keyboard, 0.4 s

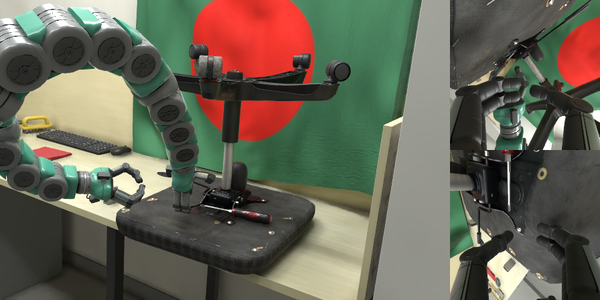R -73 468 1268, 6 81 58, -15 58 -80, 37, tips 0 -28 145, 12 27 147, -12 26 146. L -193 435 1261, 89 13 44, -27 -63 73, 12, tips 0 15 129, 12 -14 130, -12 -14 130. Camera 591, 2 25 97, 100 -7 0

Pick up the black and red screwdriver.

R> d18 f2 s4 i4 e12 j11
